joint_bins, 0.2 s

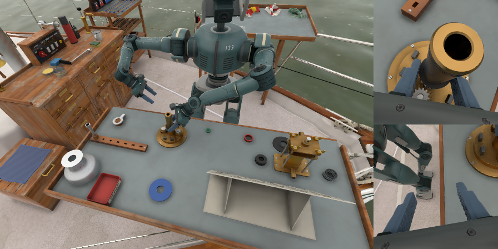R joints 108 100 -114 117 -54 81 -87, 287 -328 1012, -11 66 -74, 98 17 0, 63. L joints 101 2 -118 94 -107 24 38, 438 -176 970, 23 -63 -75, -94 -34 0, 46. Torso joints 435. Base. Camera 1048 118 1724, -63 -21 -75, -26 96 -5

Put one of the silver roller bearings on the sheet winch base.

128 128 128 128 128 128 128 145 127 128 128 127 127 128 128 129 128 128 128 128
